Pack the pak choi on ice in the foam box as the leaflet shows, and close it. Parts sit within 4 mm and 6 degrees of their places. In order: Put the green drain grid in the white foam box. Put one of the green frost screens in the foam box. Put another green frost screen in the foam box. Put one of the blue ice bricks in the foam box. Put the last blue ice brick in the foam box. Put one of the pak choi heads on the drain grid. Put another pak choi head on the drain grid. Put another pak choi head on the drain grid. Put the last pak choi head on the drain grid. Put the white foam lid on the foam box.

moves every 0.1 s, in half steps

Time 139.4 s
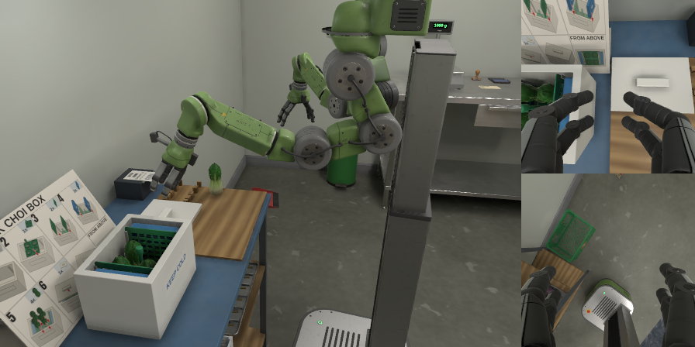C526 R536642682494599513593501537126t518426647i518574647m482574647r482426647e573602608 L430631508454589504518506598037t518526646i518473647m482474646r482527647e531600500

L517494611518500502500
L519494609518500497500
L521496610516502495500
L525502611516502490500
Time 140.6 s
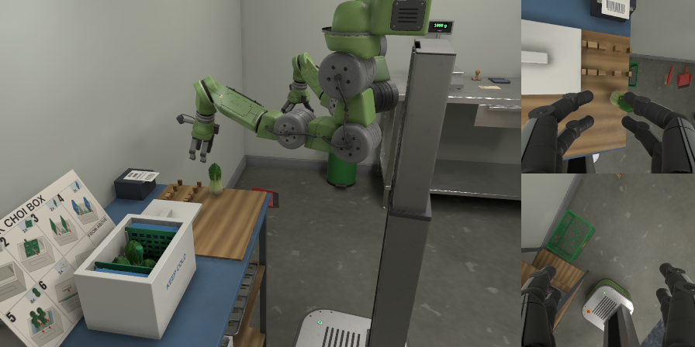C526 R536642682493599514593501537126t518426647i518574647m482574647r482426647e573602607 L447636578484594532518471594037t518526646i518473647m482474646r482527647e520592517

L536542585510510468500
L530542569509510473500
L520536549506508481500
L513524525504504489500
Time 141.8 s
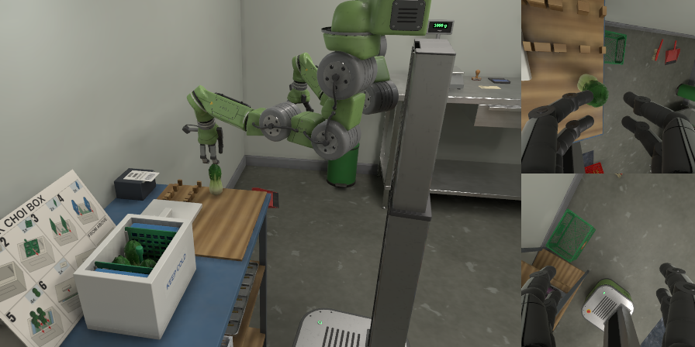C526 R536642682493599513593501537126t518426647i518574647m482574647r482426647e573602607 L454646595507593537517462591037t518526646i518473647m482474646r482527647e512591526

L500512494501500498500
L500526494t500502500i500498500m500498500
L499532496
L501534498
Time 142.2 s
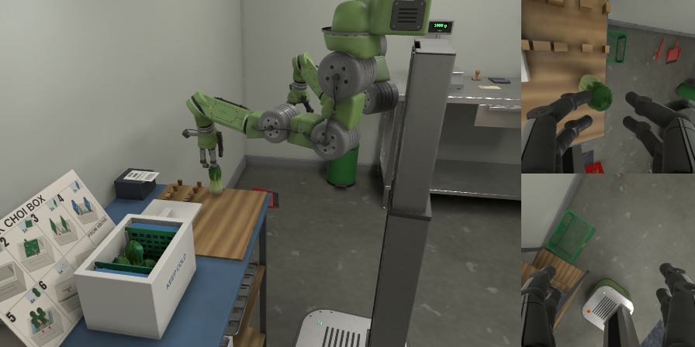C526 R536642682493599513593501537126t518426647i518574647m482574647r482426647e573602607 L454651595508593537517462591042t518529647i518471647m482471647r482529647e511592526

L501532498
L501534498
L501530496
L501524496
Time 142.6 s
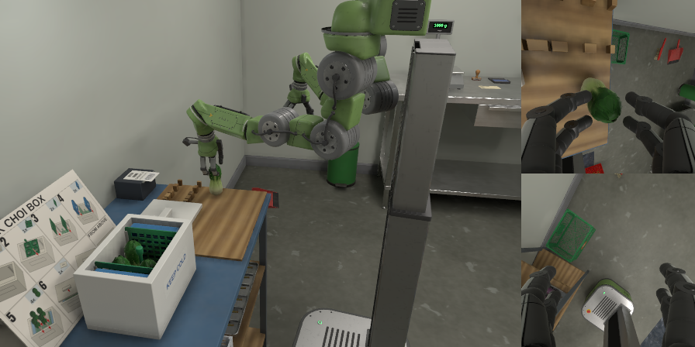C526 R536642682493599513593501537126t518426647i518574647m482574647r482426647e573602607 L454658595508593537517462591042t518529646i518471647m482471646r482529647e511595526

L501514496
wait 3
L503498499
hold
hold
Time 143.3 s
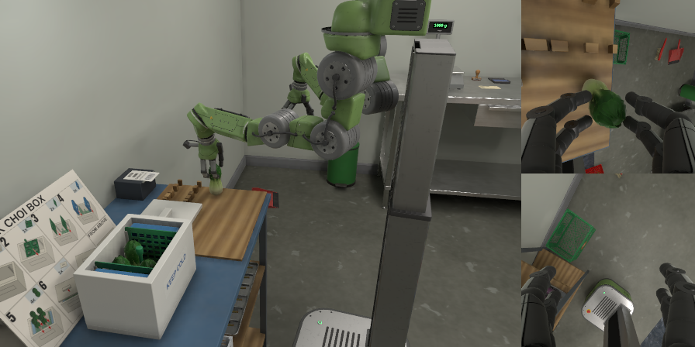C526 R536642682493599513593501537126t518426647i518574647m482574647r482426647e573602607 L454660595508593537517462591042t518529646i518471647m482471646r482529647e511596526

hold
Lt500495500i500505500m500505500r500494500
hold
Lt500495500i500505500
L503498497t500495500i500505500m500505500r500499500
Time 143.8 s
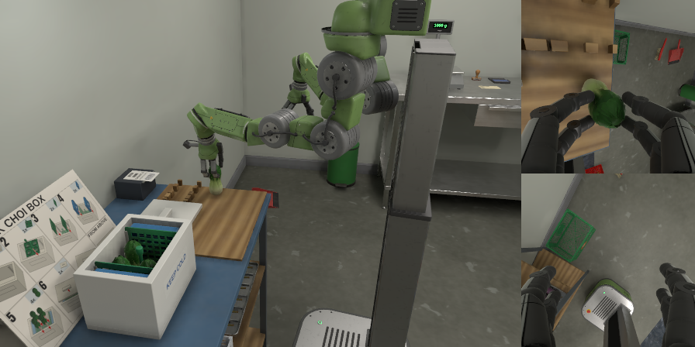C526 R536642682493599513593501537126t518426647i518574647m482574647r482426647e573602607 L454660595508593537517462591033t518524647i518475647m482475647r482525647e511596526

Lt500499500i500502500m500501500r500498499
Lt500497499i500507498m500506498r500492498
Lt500494498i500511496m500510497r500487496
L501498498
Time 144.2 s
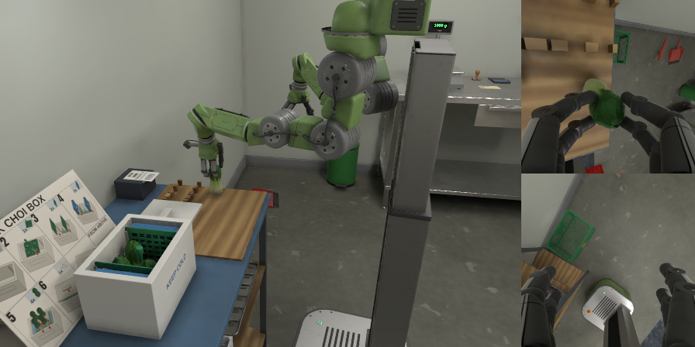C526 R536642682493599513593501537126t518426647i518574647m482574647r482426647e573602607 L454660595508593537517462591030t518523646i518477646m482477646r482523646e512596526

L501490498t500494498i500510497r500490497
L499476496
L495460482501498504500
L488450460503496511500
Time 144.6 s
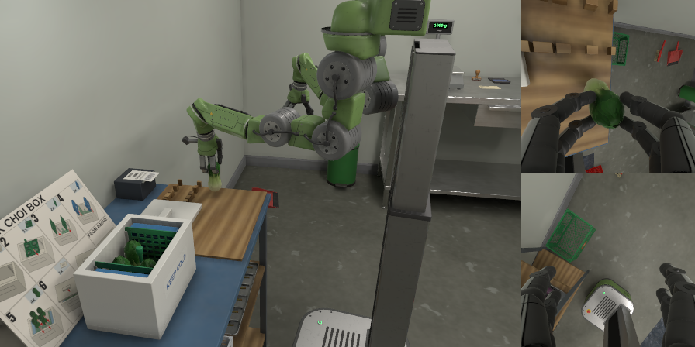C526 R536642682493599513593501537126t518426647i518574647m482574647r482426647e573602607 L453654593505593537517462591029t518522646i518477646m482477646r482522646e512594525

L479446436503494516500
L471444419502492520500
L469446408501492521500
L468448405502492520500
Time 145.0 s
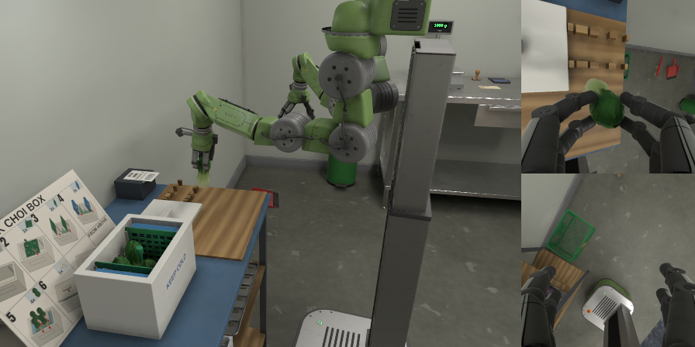C526 R536642682493599513593501537126t518426647i518574647m482574647r482426647e573602607 L446643576490591539517463591029t518522646i518477646m482477646r482522646e519594516

L470452404503492518500
L471452402501494517500
L474454399499494515500
L476456398499496515500
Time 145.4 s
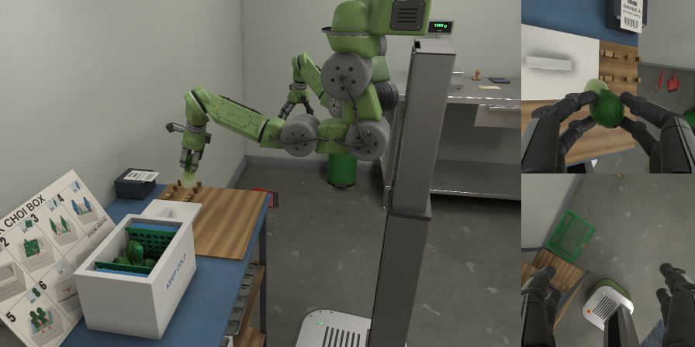C526 R536642682493599513593501537126t518426647i518574647m482574647r482426647e573602608 L440633556477589540517464592029t518522646i518477646m482477646r482522646e525594507

L478460398500496513500
L481460397499496510500
L483460396498496506500
L486464394499498504500
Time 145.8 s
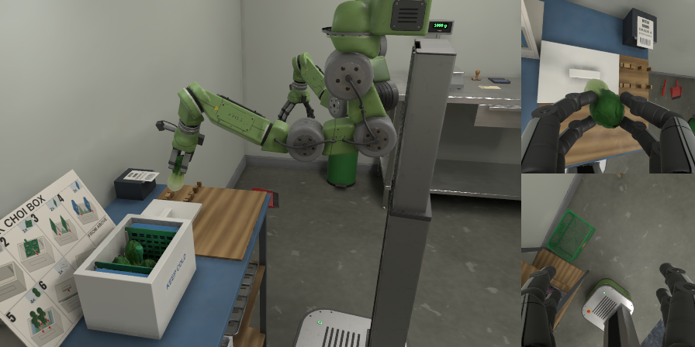C526 R536642682493599513593501537126t518426647i518574647m482574647r482426647e573602608 L436625534471587539517465592029t518522646i518477646m482477646r482522646e527595501

L486464393499500504500
L488466393497500501500
L493468393496500499500
L495472391495502496500
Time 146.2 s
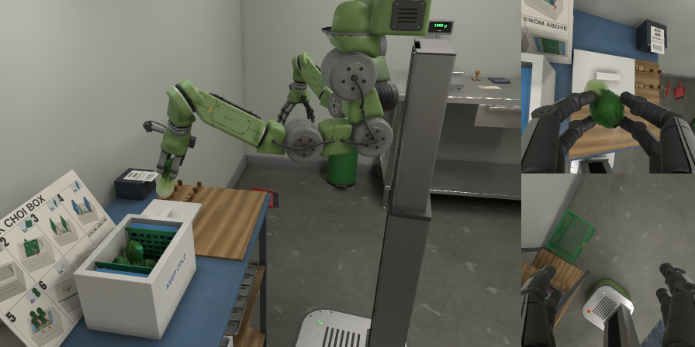C526 R536642682493599513593501537126t518426647i518574647m482574647r482426647e573602608 L433619512470588538518466592029t518522646i518477646m482477646r482522646e524593496

L498474390496502494500
L500476389497502491500
L504482390495504488500
L507488389494504487500
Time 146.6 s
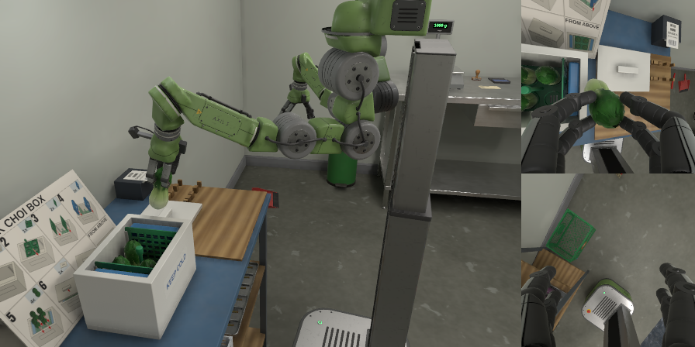C526 R536642682493599513593501537126t518426647i518574647m482574647r482426647e573602608 L433615489478590536518467593029t518522646i518477646m482477646r482522646e517587488

L508494391494504486500
L510502398495504484500
L511510415494506486500
L510514438495504490500
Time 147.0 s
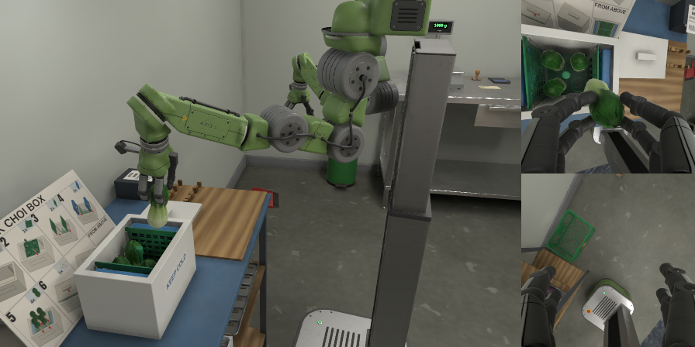C526 R536641682493599513593501537126t518426647i518574647m482574647r482426647e573602608 L435616469489593534518468593029t518522646i518477646m482477646r482522646e510579480

L507510465496502492500
L506504487
hold
hold
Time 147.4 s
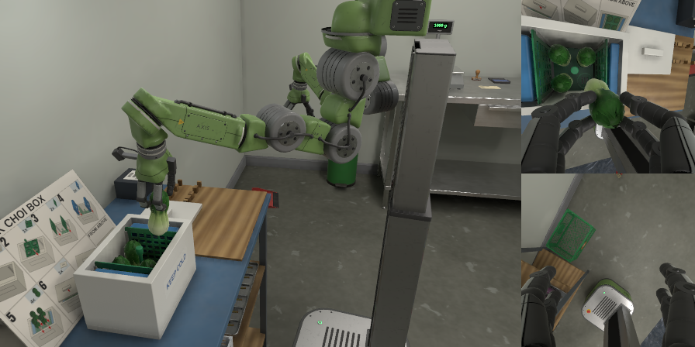C526 R536641682493599514593501537126t518426647i518574647m482574647r482426647e573602608 L436617466491594533518469593029t518522646i518477646m482477646r482522646e509578478

hold
hold
hold
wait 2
L497510497499500497500m500509497r500492498
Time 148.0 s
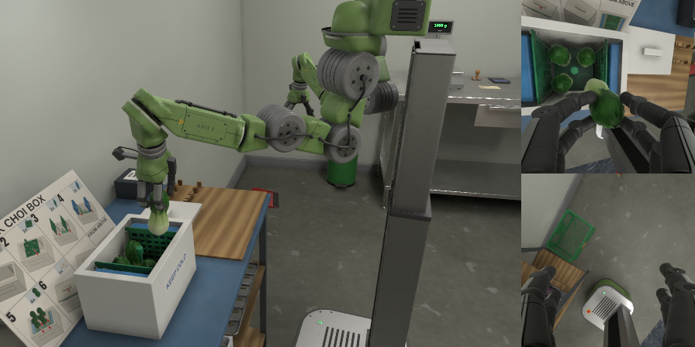C526 R536641682493599514593501537126t518426647i518574647m482574647r482426647e573602608 L436617466491594533518469593029t518522646i518477646m482477646r482522646e509578478

L490524491498502493500
L487550494497504489500
L485572499496504486500
L487590502496504486500
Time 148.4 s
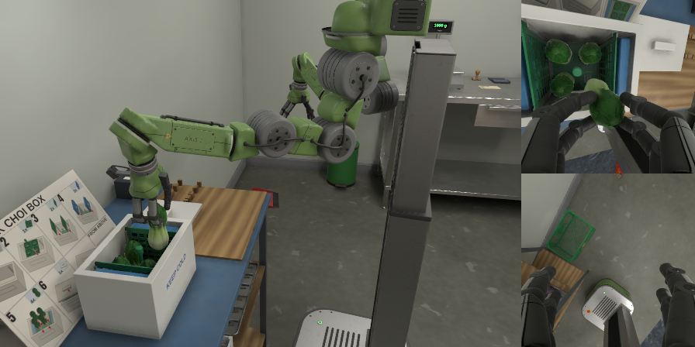C526 R536641682493599514593501537126t518426647i518574647m482574647r482426647e573602608 L433630465501595531517469593029t518522646i518477646m482477646r482522646e503581477

L491596501497504491500
L497596501499502496500
L502588501
L504570501
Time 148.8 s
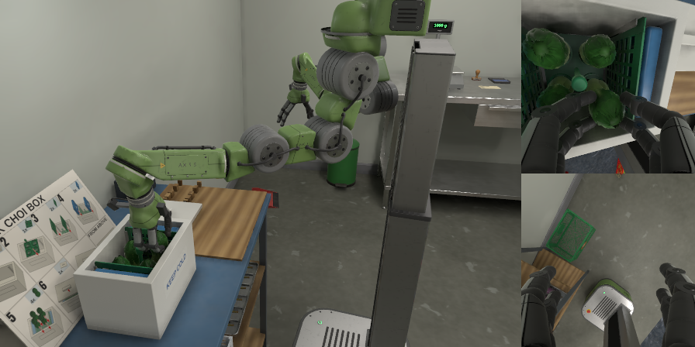C526 R536641682493599514593501537126t518426647i518574647m482574647r482426647e573602607 L432649465505595531517468593029t518522646i518477646m482477646r482522646e500590476

L504552501
L502534501
L502524501
L501512503
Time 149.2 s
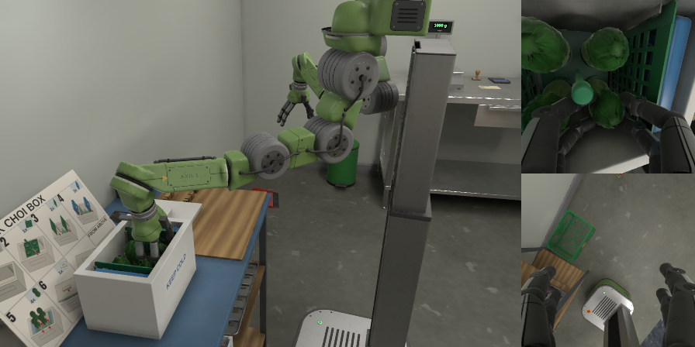C526 R536641682493599514593501537126t518426647i518574647m482574647r482426647e573602607 L432656465505595531517469593028t518522646i518477646m482478646r482522646e500595476

hold
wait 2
Lt500498499i500505499m500504499r500496499
Lt500499500i500501500m500501500r500499500
Lt500501500i500499500m500499500r500501500
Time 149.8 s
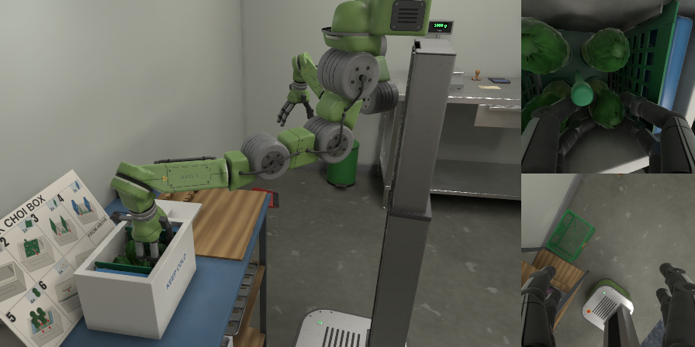C526 R536641682493599514593501537126t518426647i518574647m482574647r482426647e573602608 L432656465504595531517469593030t518522646i518477646m482476646r482522646e500595476

Lt500502500i500498500m500499500r500502500
Lt500502500m500498500r500503500
Li500499500m500499500
hold
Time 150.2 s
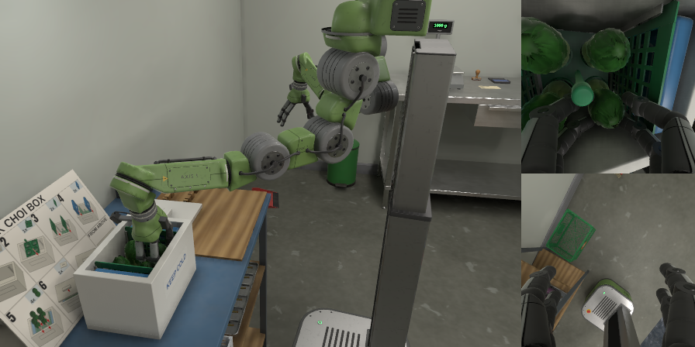C526 R536641682493599514593501537126t518426647i518574647m482574647r482426647e573602608 L432656465504595531518469593034t518524646i518474646m482475646r482522646e500595476

Lr500504500
L503494503
L503482503r500505501
L503468503r500505501
L501456503r500506501
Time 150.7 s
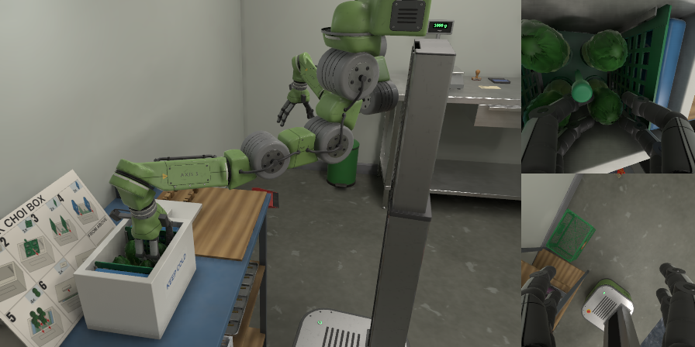C526 R536641682494599514593501537126t518426647i518574647m482574647r482426647e573602608 L432654465504595531518469593034t518524646i518474647m482474646r482522646e500594476

L501448503
L502440501t500501500
L502442501i500499500r500501500
L503454499t500502500m500499500r500499500
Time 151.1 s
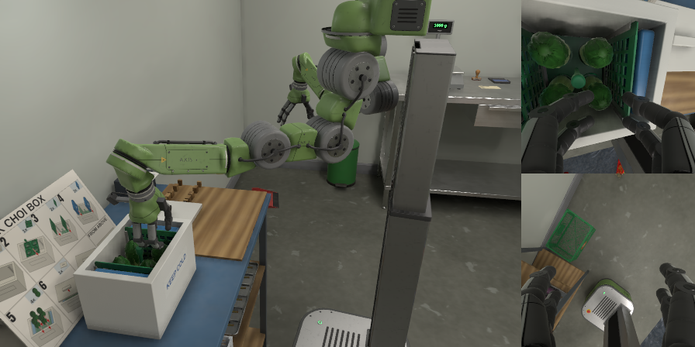C526 R536642682493599513593501537126t518426647i518574647m482574647r482426647e573602608 L432642465504595531517469594035t518525646i518474647m482474646r482528647e500587476

L503472499
L503488499t500501501
hold
hold
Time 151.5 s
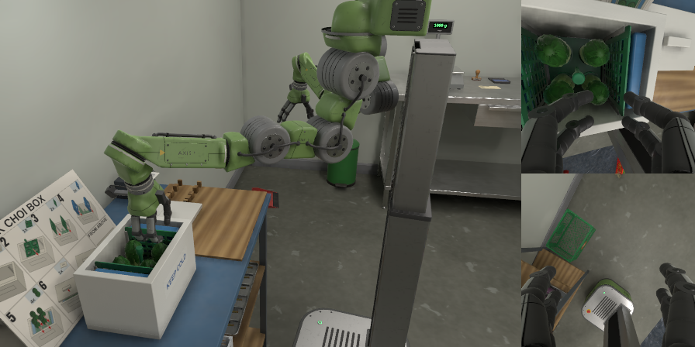C526 R536641682493599514593501537126t518426647i518574647m482574647r482426647e573602608 L432639465504595531517469593037t518527647i518473647m482474646r482527647e500585476

hold
L503480505t500506500i500494500m500494501r500506500
L500460513499500502500t500511500i500489500m500489501r500511500
L495446534497500510500t500516500i500484500m500484500r500516500
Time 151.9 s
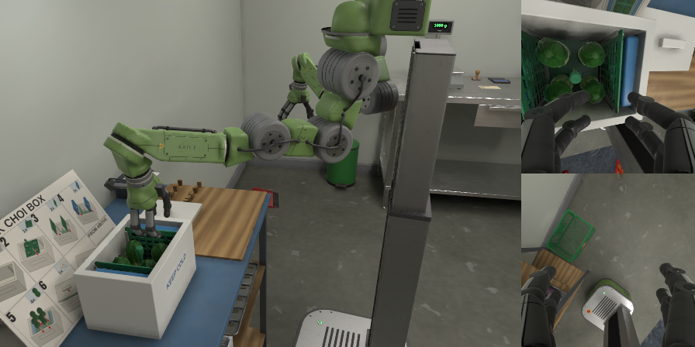C526 R536641682494599514593501537126t518426647i518574647m482574647r482426647e573602608 L431634467503595530518470594052t518534647i518466647m482466647r482534647e500583477

L492448558495498515500t500517500i500482500m500482500r500518500
L486460584495496522500t500518500i500482500m500481500r500519500
L482480599494496525500t500517500i500482500m500481500r500519500
L481500605495496530500t500516500i500484500m500484500r500516500
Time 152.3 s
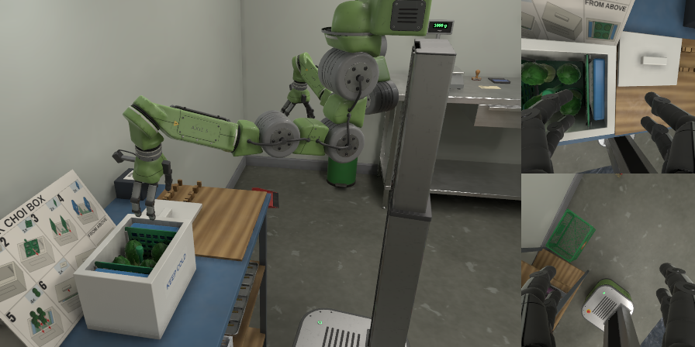C526 R536641682494599514593501537126t518426647i518574647m482574647r482426647e573602607 L427628485487596526520477595097t518557647i518444647m482444647r482557647e507585486

L479514603495496530500t500510499
L480526601495496528500m500495499
L481532599495498528500
L481540597495498528500
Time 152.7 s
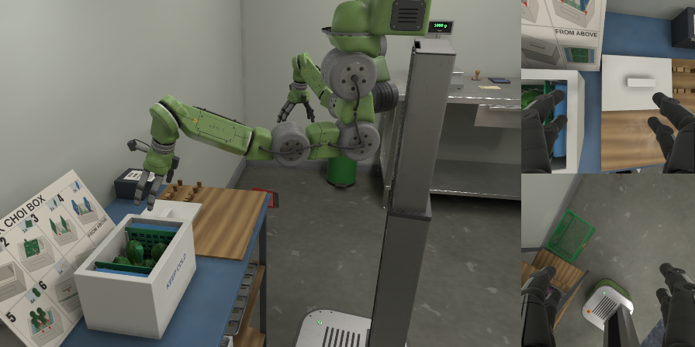C526 R536642682494599514593501537126t518426647i518574647m482574647r482426647e573602608 L422633506467592521521486597111t518564646i518437647m482437647r482563647e516595495

L480546594495496528500
L481552593496496526500
L482556589494496525500
L484564583495496523500
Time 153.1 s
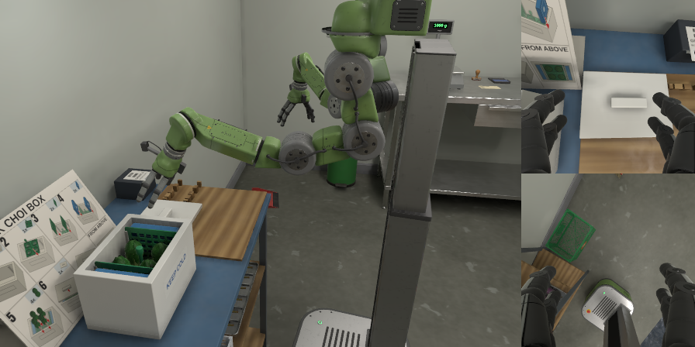C526 R536642682493599513593501537126t518426647i518574647m482574647r482426647e573602608 L417644525451586515520494598111t518564646i518437647m482436646r482563647e522605502

L485570579496498524500
L486574569497498522500
L489570560496498518500
L493558542498498512500
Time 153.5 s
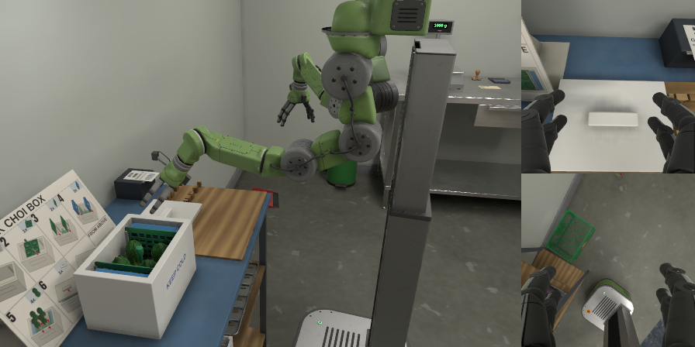C526 R536642682493599513593501537126t518426647i518574647m482574647r482426647e573602608 L414658539439579512519500598111t518564646i518437647m482436646r482563647e525612506

L496542526499498508500
L499524510
hold
L501500496
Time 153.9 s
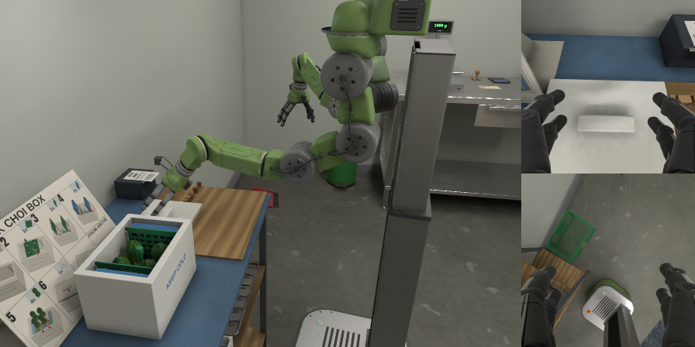C526 R536642682493599513593501537126t518426647i518574647m482574647r482426647e573602607 L413663541437577512519500598111t518564646i518437647m482436646r482563647e525614507

hold
hold
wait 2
L501500496
hold
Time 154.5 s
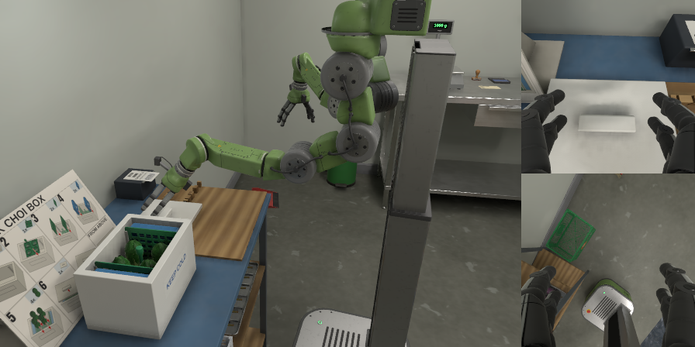C526 R536642682493599513593501537126t518426647i518574647m482574647r482426647e573602608 L413663541437577512519500598111t518564646i518437647m482436646r482563647e525614507

hold
L501498498
hold
L501506498
L503522499501502503500
L503536499
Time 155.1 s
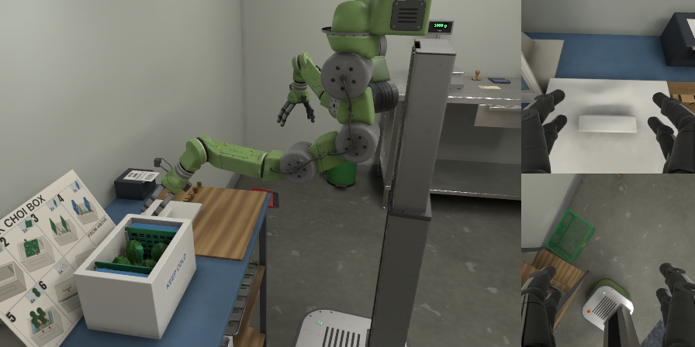C526 R536642682493599513593501537126t518426647i518574647m482574647r482426647e573602608 L413665541437577512519500598111t518564646i518437647m482436646r482563647e525614507

L501540498
L501536498
L501532498
L503522499
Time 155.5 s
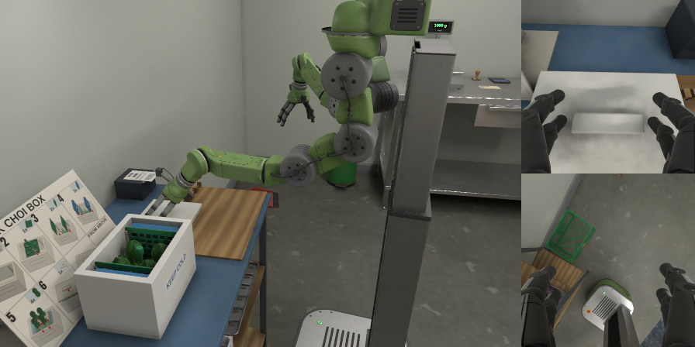C526 R536642682493599513593501537126t518426647i518574647m482574647r482426647e573602608 L413673541437576512519500598111t518564646i518437647m482436646r482563647e525616507

L503508499
hold
hold
hold
L501500498m500505500r500497500
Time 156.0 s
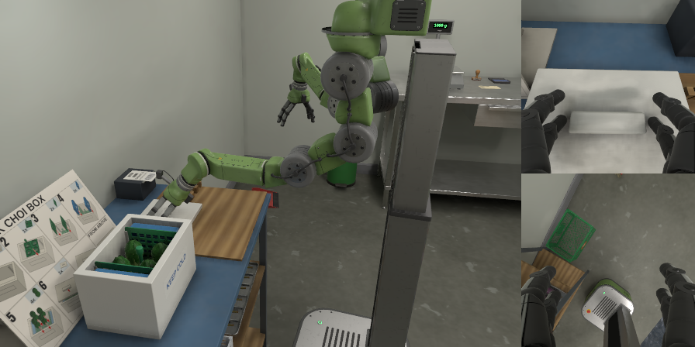C526 R536642682493599513593501537126t518426647i518574647m482574647r482426647e573602608 L413674541437576513519500598111t518564646i518437647m482436646r482563647e525617507

hold
Lm500505500r500497500
Lm500504501r500497500
Lr500497500
Lm500502500
Lr500497500
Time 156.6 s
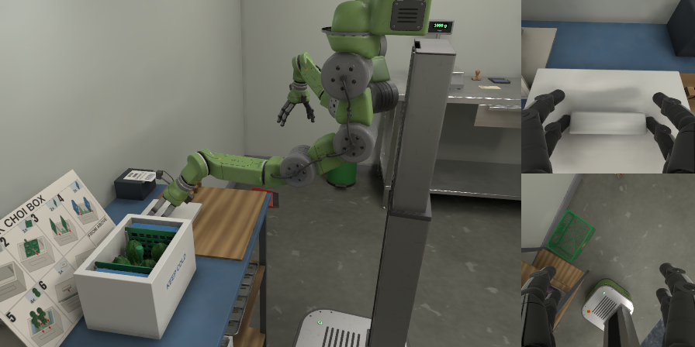C526 R536642682493599513593501537126t518426647i518574647m482574647r482426647e573602608 L413674541437576513519500598111t518564646i518437647m482443647r482558647e525617507

hold
Lm500502500r500497500
hold
Lm500504500
Lm500505500r500497499
L503496499m500505501r500497500
L503490499r500496500
L503480499r500495501
